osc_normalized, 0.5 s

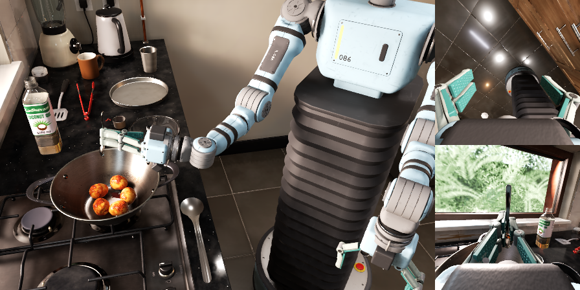R 615 -432 255, 48 -86 17, -87 -48 5, 5. L 552 211 117, 0 0 -100, 0 -100 0, 120. Camera 1098 182 793, -67 -42 -61, -54 84 1

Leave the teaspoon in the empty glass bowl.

[-0.281, -0.162, -0.066, 0.390, 0.203, -0.021, 1.00, 0.000, 0.000, 0.000, 0.000, 0.000, 0.000, -1.00]
